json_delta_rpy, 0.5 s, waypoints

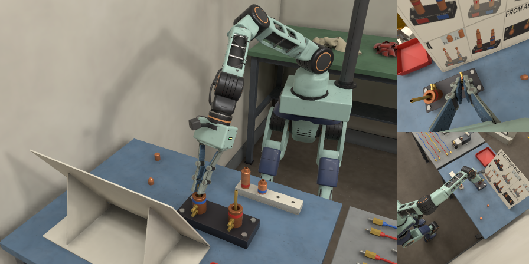R 742 -220 114, 46 -15 -87, -30 -95 1, 6. Camera 1476 60 772, -80 -30 -53, -34 94 -3

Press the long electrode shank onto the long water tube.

{"arm": {"position": {"x": -0.3, "y": 0.1, "z": -0.7}, "rotation": {"roll": 0.5, "pitch": 0.1, "yaw": 0.0}, "grip": 0.14}}
